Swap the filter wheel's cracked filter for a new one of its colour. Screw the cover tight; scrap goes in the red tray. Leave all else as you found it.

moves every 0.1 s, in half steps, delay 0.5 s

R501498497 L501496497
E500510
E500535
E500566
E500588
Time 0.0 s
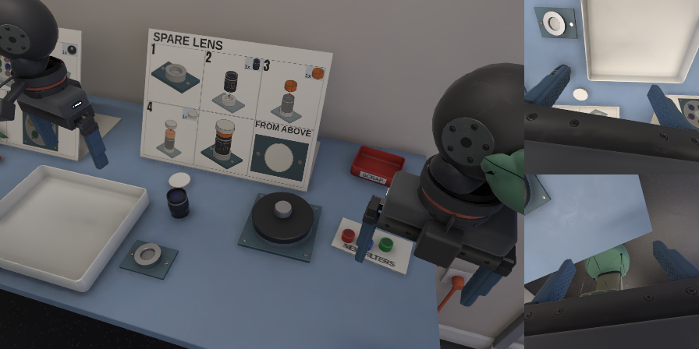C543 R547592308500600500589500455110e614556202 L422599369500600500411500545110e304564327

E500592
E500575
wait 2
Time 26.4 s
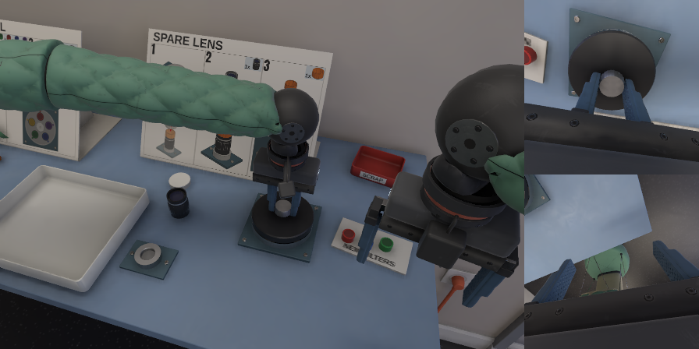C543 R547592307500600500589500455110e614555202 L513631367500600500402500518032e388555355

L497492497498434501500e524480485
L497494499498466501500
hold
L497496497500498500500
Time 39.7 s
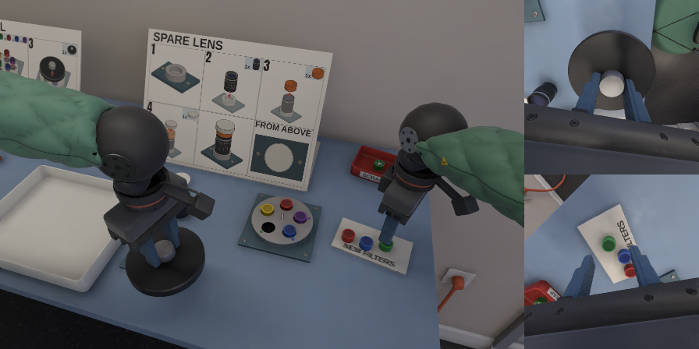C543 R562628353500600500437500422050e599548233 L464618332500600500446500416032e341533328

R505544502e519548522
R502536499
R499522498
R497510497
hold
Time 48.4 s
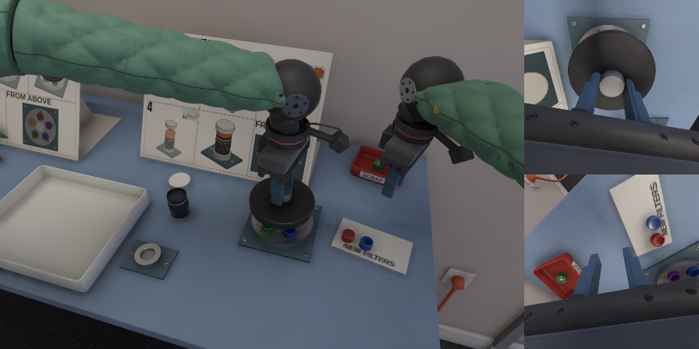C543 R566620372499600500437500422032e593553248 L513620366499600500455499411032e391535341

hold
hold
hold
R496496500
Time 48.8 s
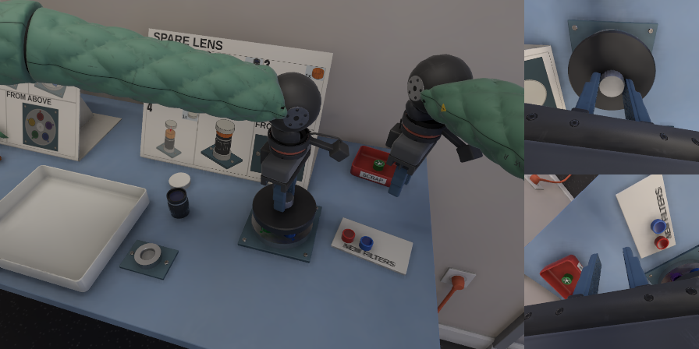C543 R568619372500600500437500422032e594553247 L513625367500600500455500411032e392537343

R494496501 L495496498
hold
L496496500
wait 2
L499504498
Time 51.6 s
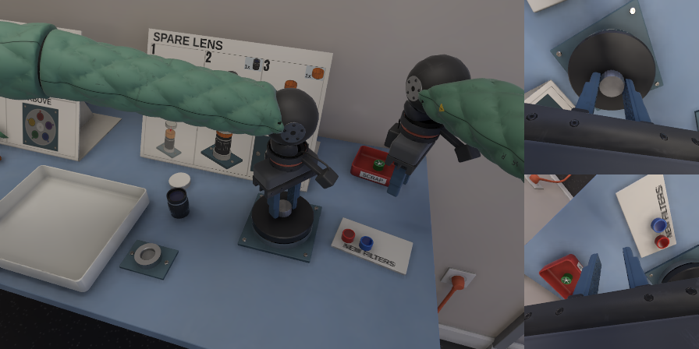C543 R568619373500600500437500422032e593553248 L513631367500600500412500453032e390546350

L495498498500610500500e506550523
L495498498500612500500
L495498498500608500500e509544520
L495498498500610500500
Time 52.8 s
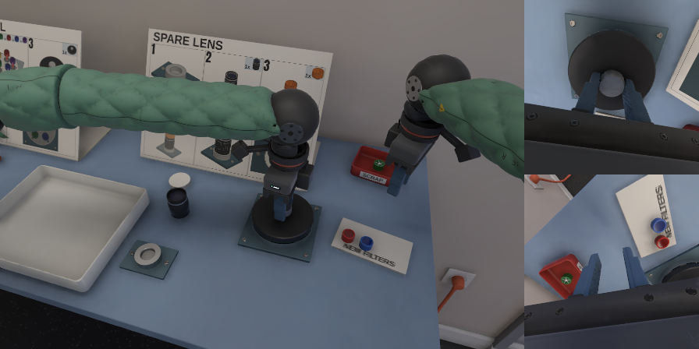C543 R568619372500600500437500422032e594553248 L513631367500600500547500588032e386572363

L496498502500600500500e509532509
L496498502500582500500
L496498502500560500513
L496498502500530500500
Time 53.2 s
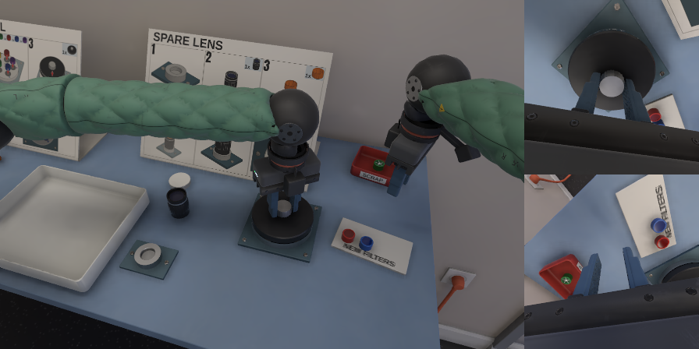C543 R568619372500600500437500422032e593553248 L513631367500600500597500525032e386579365

hold
hold
L500496496500490500500e509500500
L500498496500466500500e508494498
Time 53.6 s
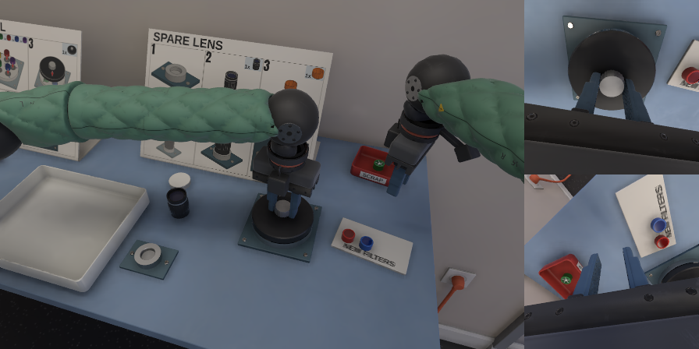C543 R567619372500600500437500422032e593553248 L513631367500600500588500453032e387584367

L499498498502438499500
L497498499500412500500e507490497
L497496499500396500500
L499496498500390500500e509484496
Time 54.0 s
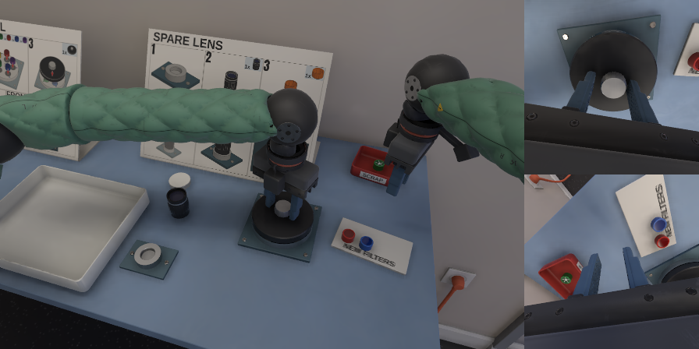C543 R567619373500600500437500422032e593553248 L513632367500600500581500442045e387585367

L499498498500388500500
L499498498500390500500e510480493
L499498498500392500500
L499494498500390500500e512478492
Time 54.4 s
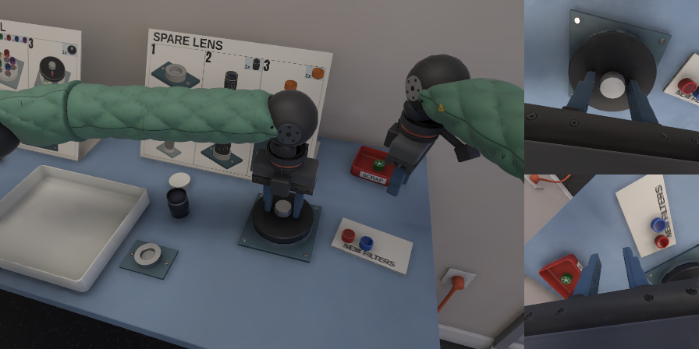C543 R567619373500600500437500422032e593553248 L513632367500600500598500482045e386581366

L499496498500390500500
L497496499500390500500e512478492
L499498498500392500500
L499496498500392500500e515476489
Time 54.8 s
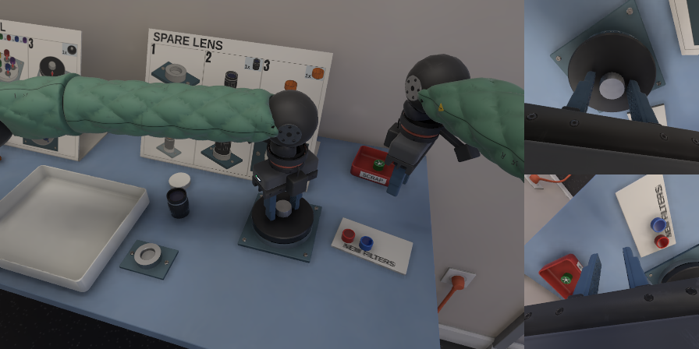C543 R567619373500600500437500422032e594553248 L513632367500600500580500561045e386576364

L499498498500390500500
L499496498500390500500e516472488
L498498496500392500500
L497496497500388500500e517470485
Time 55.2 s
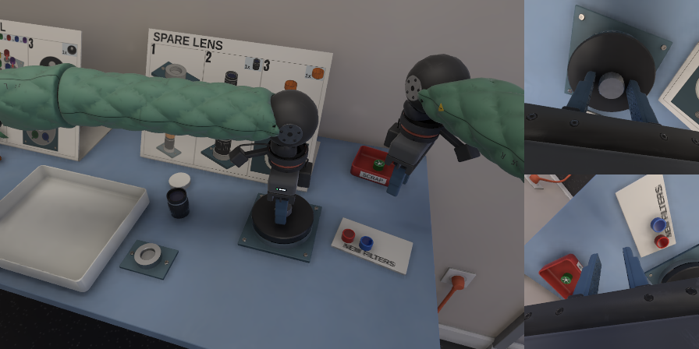C543 R567619373500600500437500422032e593553248 L513632367500600500507500600045e386569362

L497498499500386500500
L499496498500386500500e520468482
L499498498500384500500
L499496498502384499500e525464477
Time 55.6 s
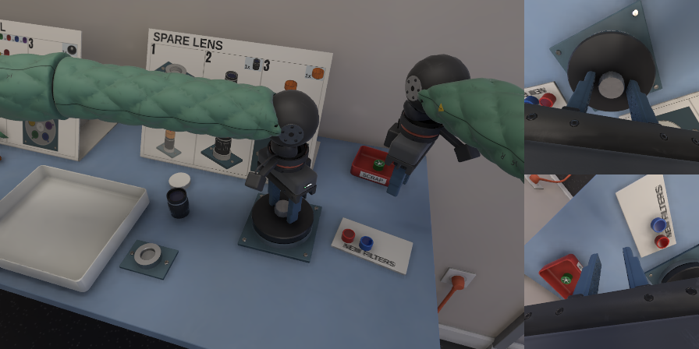C543 R567619373500600500437500422032e593553248 L513632367500600500432500573045e387562358

L499498498502384499500
L499496498500400500500e527468478
L497498499500420500460
L497496499500450500460
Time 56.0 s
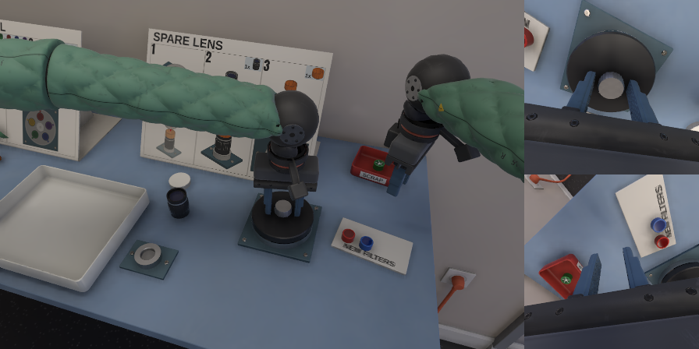C543 R567619373500600500437500422032e593553248 L513632367500600499400500496045e389553354

L497498499500480500460
L497496499500498500467
hold
L497496499500518500500
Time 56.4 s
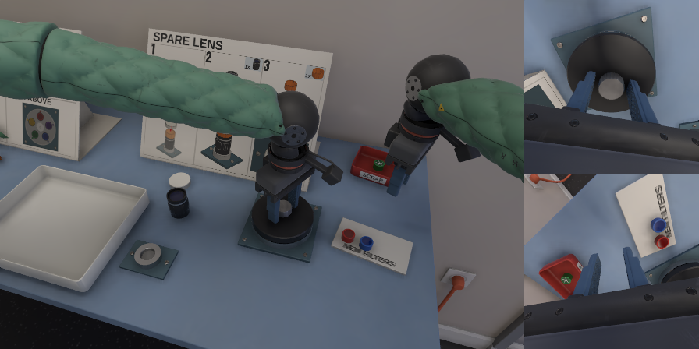C543 R567619372500600500437500422032e593553248 L513632367500600500437500423045e392543347

L497496499500542500500e505528520
L497496499500572500500
L497496499500598500500e498552534
L497496499500610500500
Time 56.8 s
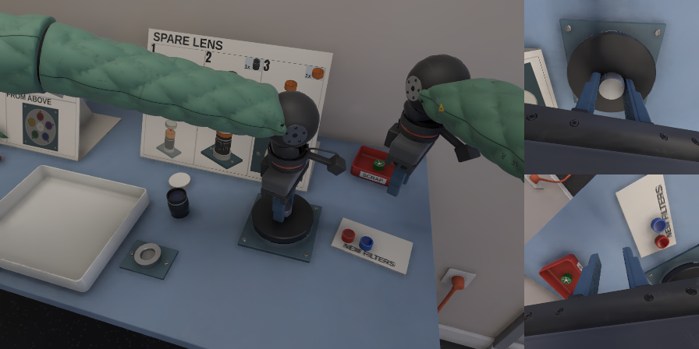C543 R567619373500600500437500422032e593553248 L513632367500600500455500410032e393540345

L497496499499614498500e499558536
L497496499499614498500
L497496499500612500500e503554530
L499496498500614500500
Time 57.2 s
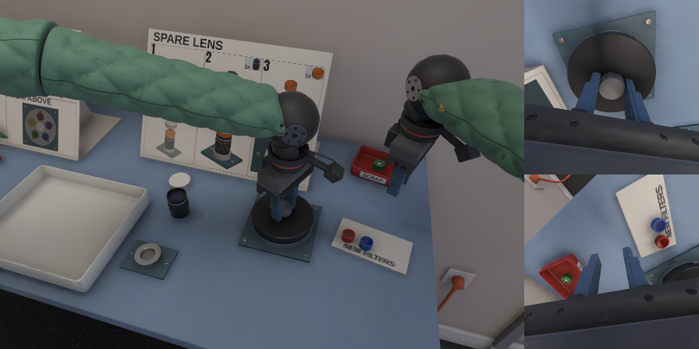C543 R568619372500600500437500422032e593553248 L513632367500600500430500429032e391544348

L499496498500610500500e507550525
L499496498500610500500e508546523
L499496498500610500500e507544521
L499496498500610500500
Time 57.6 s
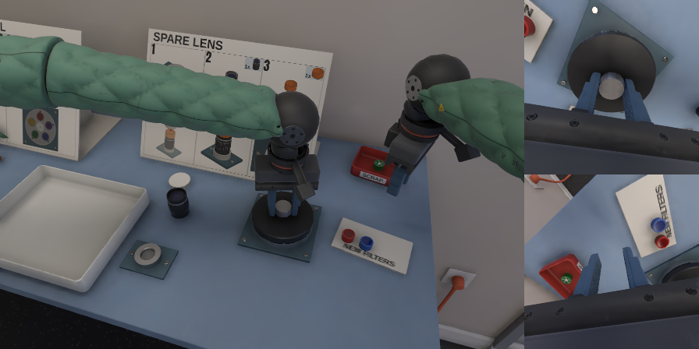C543 R567619372500600500437500422032e593553248 L513632367500600500400500506032e389554354

L499496498500610500500e508544518
L499496498500608500500
L499496498500610500500e509540515
L499496498500608500500
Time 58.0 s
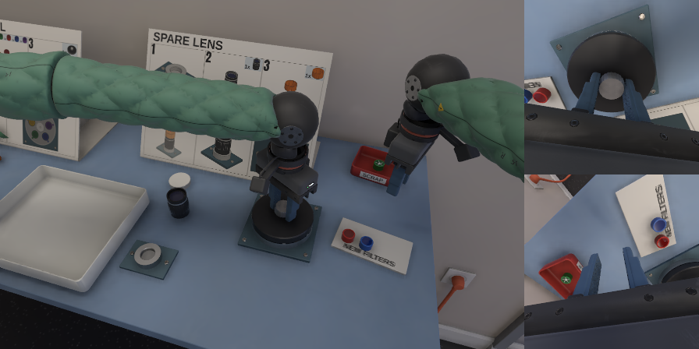C543 R567619373500600500437500422032e593553248 L513632367500600500439500579032e387563359

L499496498500610500500e513538514
L499496498500608500500
L499496498500608500500e512536512
L499496498500608500500
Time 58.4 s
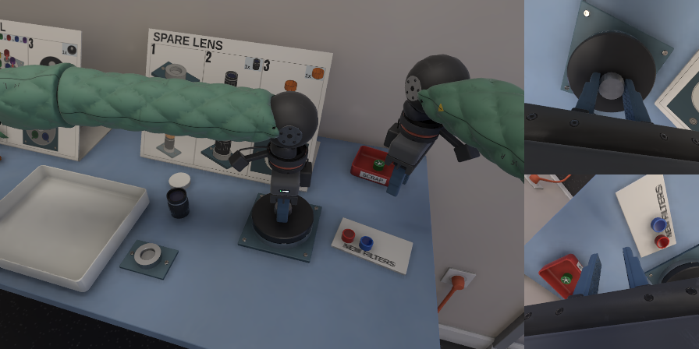C543 R567619373500600500437500422032e593553248 L513632367500600500519500598032e386571362

L499498498500608500500e513532509
L498496496500606500500
L498496496500592500500e510528508
L498496496500570500500
